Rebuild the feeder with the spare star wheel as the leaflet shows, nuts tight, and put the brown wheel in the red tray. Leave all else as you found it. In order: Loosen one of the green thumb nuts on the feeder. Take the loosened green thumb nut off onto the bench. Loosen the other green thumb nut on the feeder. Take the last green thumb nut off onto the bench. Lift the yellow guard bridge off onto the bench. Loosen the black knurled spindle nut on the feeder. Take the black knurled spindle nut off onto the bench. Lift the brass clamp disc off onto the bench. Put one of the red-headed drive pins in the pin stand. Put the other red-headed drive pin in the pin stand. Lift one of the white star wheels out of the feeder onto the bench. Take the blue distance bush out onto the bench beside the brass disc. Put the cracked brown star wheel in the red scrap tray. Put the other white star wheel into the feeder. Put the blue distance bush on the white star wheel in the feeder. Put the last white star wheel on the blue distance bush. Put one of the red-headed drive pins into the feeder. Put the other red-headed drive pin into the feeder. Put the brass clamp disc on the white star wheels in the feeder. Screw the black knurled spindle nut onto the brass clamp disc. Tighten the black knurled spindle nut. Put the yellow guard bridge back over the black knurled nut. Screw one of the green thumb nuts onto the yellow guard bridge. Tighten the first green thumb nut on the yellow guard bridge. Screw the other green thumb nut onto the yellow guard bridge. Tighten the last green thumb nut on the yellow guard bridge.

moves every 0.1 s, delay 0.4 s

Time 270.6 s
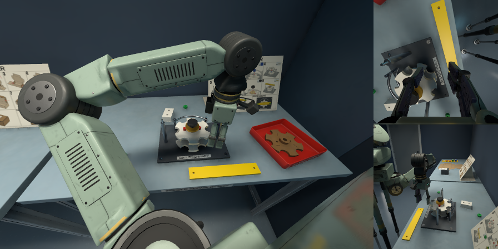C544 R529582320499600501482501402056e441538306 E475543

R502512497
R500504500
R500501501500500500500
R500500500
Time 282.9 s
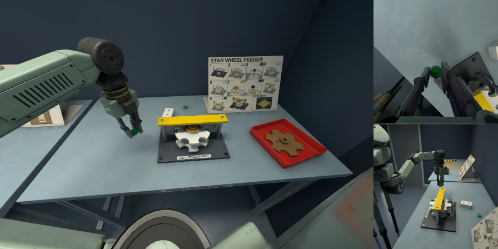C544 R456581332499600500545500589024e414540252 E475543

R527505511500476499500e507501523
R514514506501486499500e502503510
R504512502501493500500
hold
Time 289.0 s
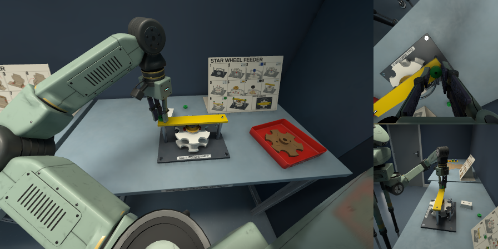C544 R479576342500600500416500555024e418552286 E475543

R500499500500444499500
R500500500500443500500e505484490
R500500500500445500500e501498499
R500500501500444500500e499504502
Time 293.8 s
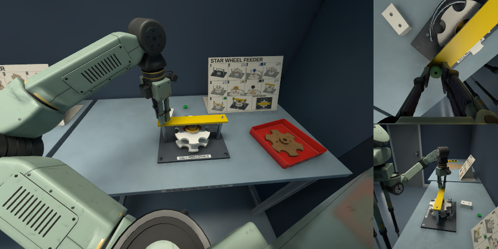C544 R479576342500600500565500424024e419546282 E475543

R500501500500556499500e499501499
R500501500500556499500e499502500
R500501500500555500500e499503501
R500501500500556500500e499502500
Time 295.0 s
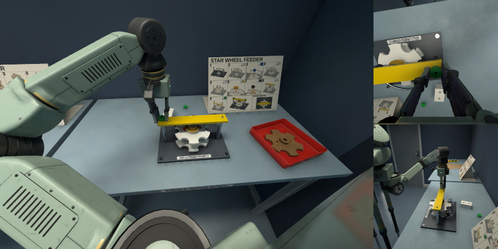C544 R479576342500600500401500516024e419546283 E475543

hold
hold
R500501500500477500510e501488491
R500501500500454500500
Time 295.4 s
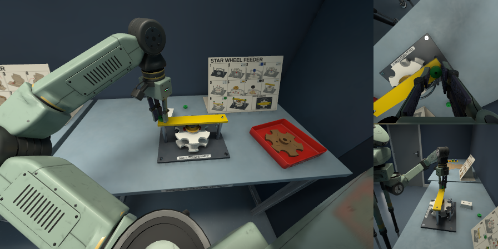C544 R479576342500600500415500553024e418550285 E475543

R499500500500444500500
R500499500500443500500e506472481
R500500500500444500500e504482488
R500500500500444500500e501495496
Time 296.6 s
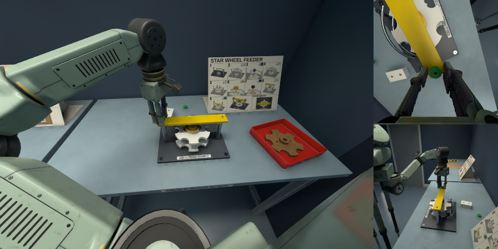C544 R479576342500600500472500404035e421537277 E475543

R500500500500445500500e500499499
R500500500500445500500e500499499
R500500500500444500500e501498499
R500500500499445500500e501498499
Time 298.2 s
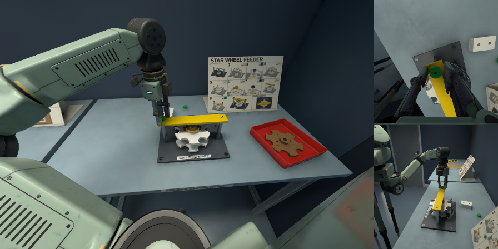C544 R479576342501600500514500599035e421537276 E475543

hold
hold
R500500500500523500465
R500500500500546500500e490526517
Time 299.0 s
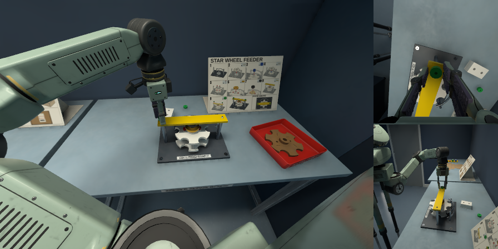C544 R479576342500600500476500597031e422533274 E475543

R500500500500556500500e500502502
R500500500500557500500e500501501
R500500500500555499500e500502501
R500500500500556499500e500498498
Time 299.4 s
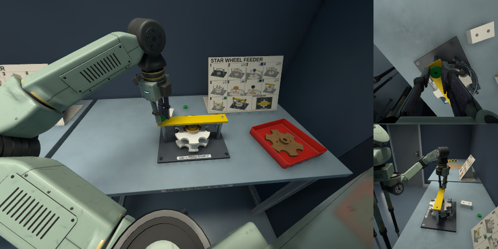C544 R479576342500600499554500584025e419545281 E475543

R500500500501556499500e499501499
R500500500501557499500e499503501
R500500500500556499500e500499499
R500500500500555499500e500501501
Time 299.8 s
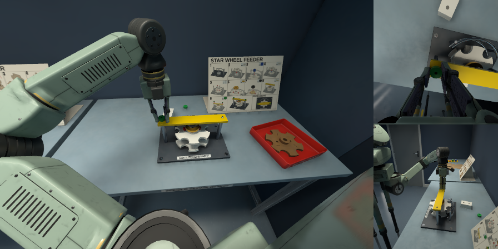C544 R479576342500600499598500518024e419546282 E475543

R500500500500556499500e500503502
R500500500500556499500e500499499
R500500500500556499500e501496497
R500500500500555500500e500502501
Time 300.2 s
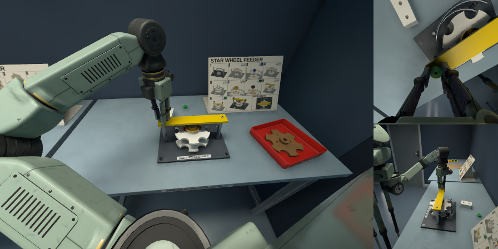C544 R479576342500600500580500440024e419546282 E475543

R500500500500556500500e500502501
R500500500500556500500e500498499
R500500500500556500500e499502501
R500500500500557499500e499502501
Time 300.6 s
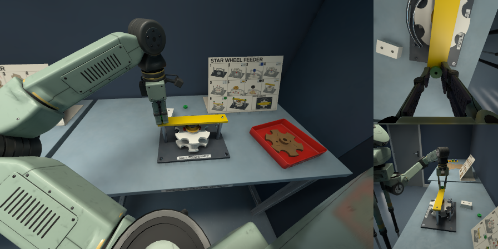C544 R479576342500600500512500401024e419545282 E475543

R500500500500557499500e500498498
R500500500500555500500e500500500
R500500500500555500500e499502500
R500500500500555499500e499505502
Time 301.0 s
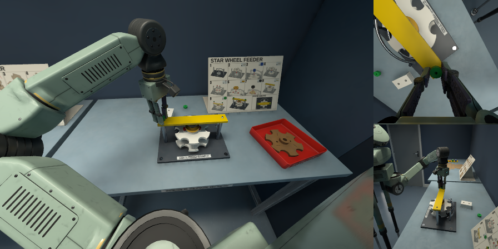C544 R479576342500600500435500424024e419546282 E475543

R500500500500555499500e499504501
R499500500500552499500
R499500500500532499500
R500499500500512499500
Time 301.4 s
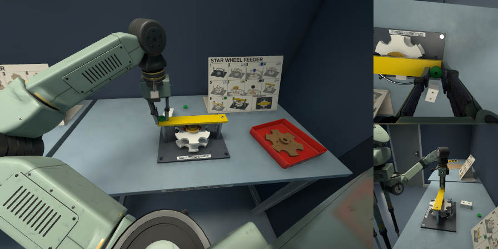C544 R479576342500600499400500495024e419546283 E475543

hold
hold
hold
hold
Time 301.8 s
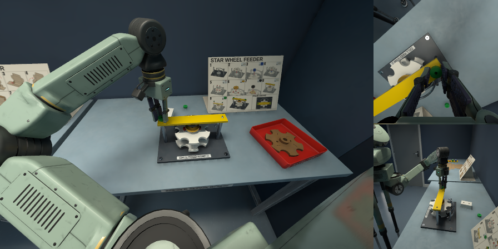C544 R479576342500600499414500552024e419550285 E475543

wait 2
R500499500500477500510e501486490
R500499500500455500500
R499499500500445500500
R499500500500444499500
R500500500500444499500e503484488
R500499500500445500500e503489493
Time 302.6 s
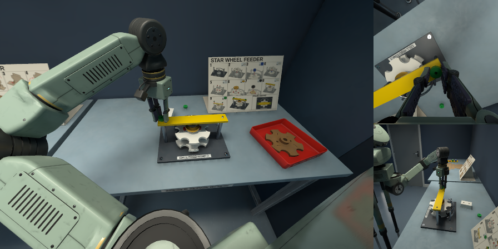C544 R479576342500600500405500532028e419548284 E475543

R500500500500444500500e502494496
R500500500500445500500e500500500
R500500500500444500500e499503502
R500500500500445500500e500501501
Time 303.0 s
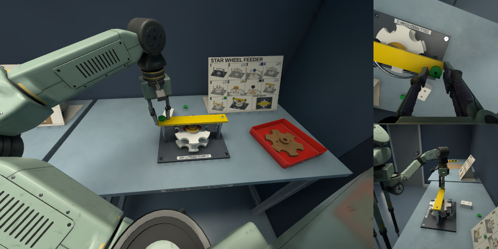C544 R479576342501600500411500453035e421539277 E475543

R500500500500445500500e500500500
R500500500500445500500e499503502
R500500500500444500500e499503502
R500500500500444500500e501497498
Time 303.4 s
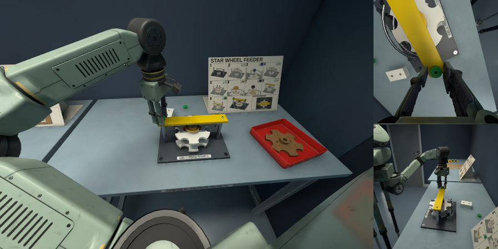C544 R479576342500600500474500403034e421537277 E475543

R500500500499445500500e501497498
R500500500499445500500e500500501
R500500500500445500500e500501500
R500500500500445500500e500500499
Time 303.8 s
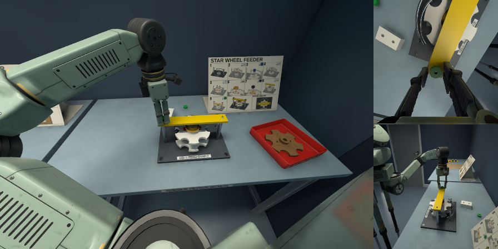C544 R479576342500600500552500415034e421538277 E475543

R500500500500445500500e499502501
R500500500500444500500e499503503
R500500500500446500500e501498499
R500500500499445500500e502497499
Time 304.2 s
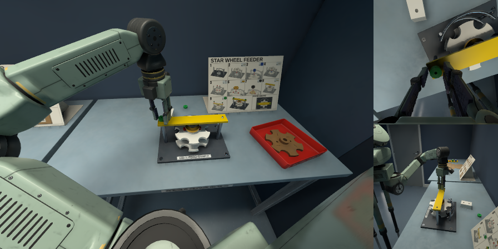C544 R479576342501600500598499479034e421537276 E475543

R500500500499445500500e501499501
R500500500500444500500e500500500
R500500500500444501500e500499500
R500500500500443500500e500502502
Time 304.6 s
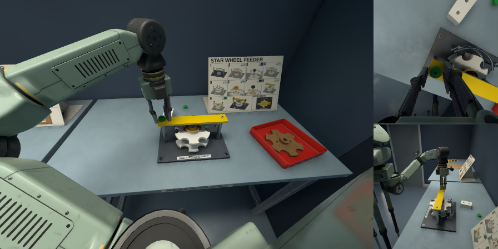C544 R479576342501600500582499557034e421538276 E475543

R500500500500444500500e502494496
R500500500499449500500
R500499499499467500500
R500500500
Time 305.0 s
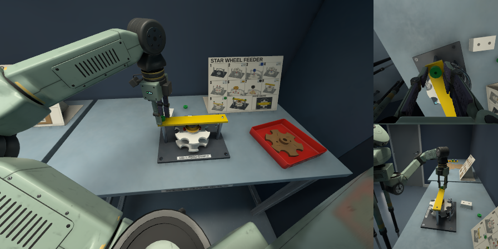C544 R479576342500600500515500599034e421537276 E475543

hold
hold
hold
hold
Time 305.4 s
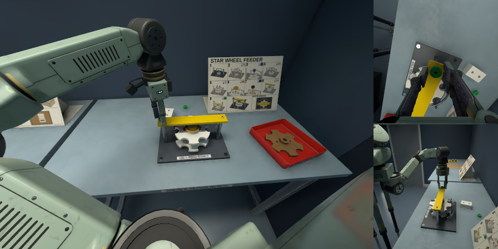C544 R479576342500600499456501590035e423532274 E475543

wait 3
R500501500500522500465
R500501500501545500500e490526516
R500501500501555500500
R500500500500554500500
R500500500500556500500
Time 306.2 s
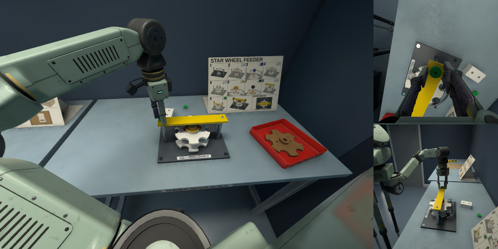C544 R479576342501600499457501590035e423532273 E475543

R500500500500555500500e498514509
R500500500500556500500e500501501
R500500500500556500500e501495497
R500500500501555500500e500500500
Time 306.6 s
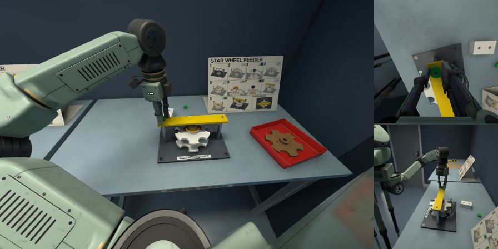C544 R479576342501600500527500596025e419543280 E475543

R500500500500555499500e500501500
R500500500500556499500e500499499
R501500500500556499500e499502501
R501500500500556499500e499502501
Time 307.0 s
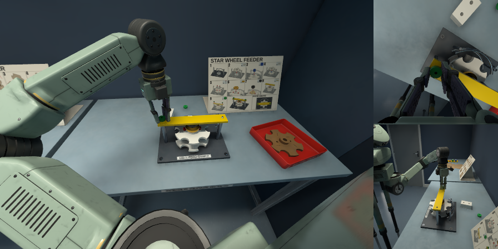C544 R479576342500600499589500546024e419546282 E475543

R501500500500556499500e500499499
R501500500500556499500e499503500
R501500500500556499500e499503500
R501500500500556499500e500500499
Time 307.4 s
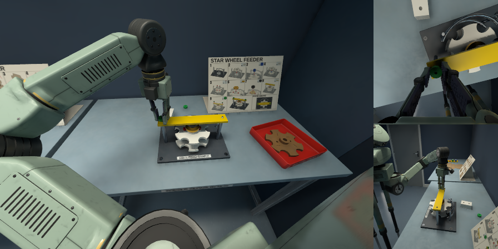C544 R479576342500600499595500467024e419546282 E475543

R501500500500556499500e499503501
R501500500500557499500e499502500
R501500500500555499500e499499498
R501500499500556499500e500499499
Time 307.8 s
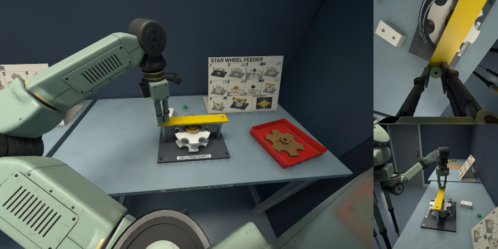C544 R479576342500600500541500409024e419546282 E475543

R501500499500555499500e500500500
R500500499500555499500e500501500
R500500499500556500500e500500500
R500500499500555500500e500501501
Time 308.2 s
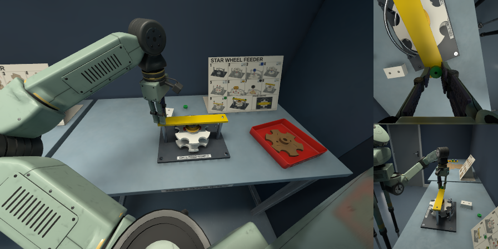C544 R479576342500600500461500408024e419546282 E475543

R500500499500555500500e500501501
R500500499500556500500e499505503
R500500500500553500500
R500500500500533500500
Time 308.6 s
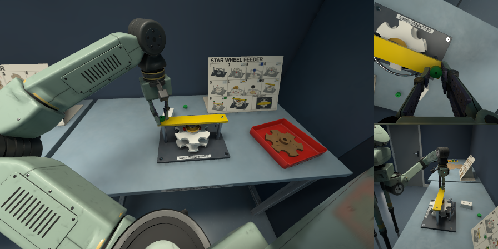C544 R479576342500600500406500465024e419546282 E475543

hold
hold
hold
R500500500500478500510e501487490
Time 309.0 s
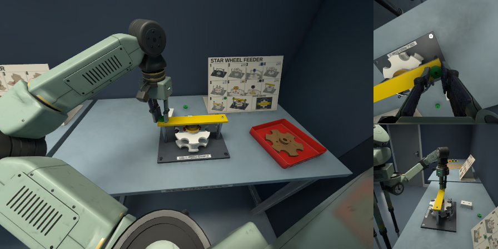C544 R479576342500600500409500542024e418549284 E475543

R500500500500455500500
R500500500500445500500
R500500500500443500500e506472481
R499500499500443500500e505479486
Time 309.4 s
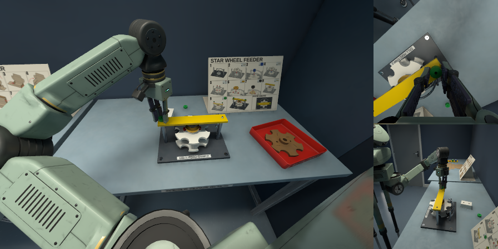C544 R479576342500600500414500552024e418551285 E475543

R500500500500445500500e502491493
R500500500500445499500e500499498
R500500500500445500500e499503501
R500499500500445500500e498504502
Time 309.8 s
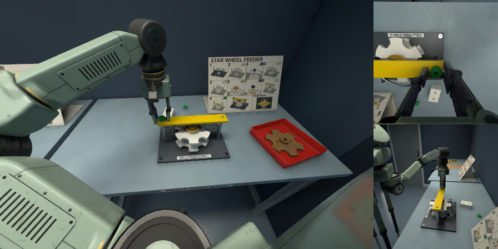C544 R479576342500600500402500482035e420540278 E475543

R500500500500446500500e500498499
R500500500500445500500e501497498
R500500500500444500500e500500500
R500500500500444500500e500501500
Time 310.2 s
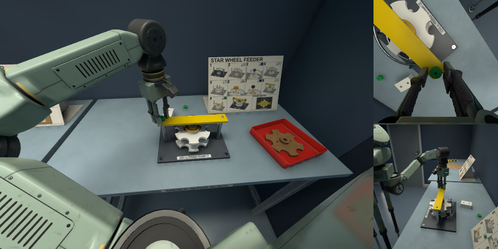C544 R479576342500600500446500416034e421538277 E475543

R500500500500445500500e500500500
R500500500500444500500e500502502
R500500500500444500500e499503503
R500500500499445500500e501497499
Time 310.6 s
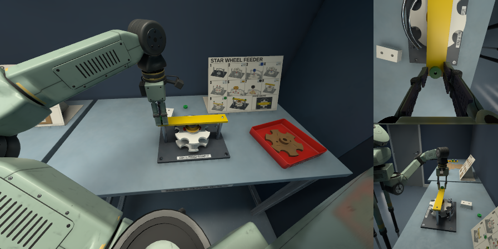C544 R479576342500600500524500403034e421538277 E475543

R500500500499444500500e501497499
R500500500500444500500e500501500
R500500500500445500500e500501500
R500500500500445500500e501499500
